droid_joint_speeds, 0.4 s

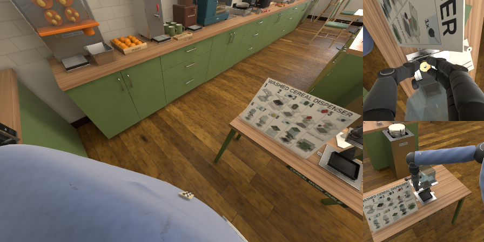R joints 120 45 -128 95 -74 11 167, 828 -431 209, 8 -12 -99, 85 -51 13, 14, tips 0 -19 176, 15 15 177, -15 20 178. Torso joints 636. Base. Camera 118 38 685, 50 37 -78, 59 -81 -1

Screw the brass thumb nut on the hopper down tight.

[-0.04, -0.11, 0.02, -0.09, -0.14, 0.02, 0.22, 1.00, 0.000, 0.000, 0.000, 0.000, 0.003, 0.002, 0.000, -0.002, -0.002, -0.002, 0.000, 0.000, 0.000]
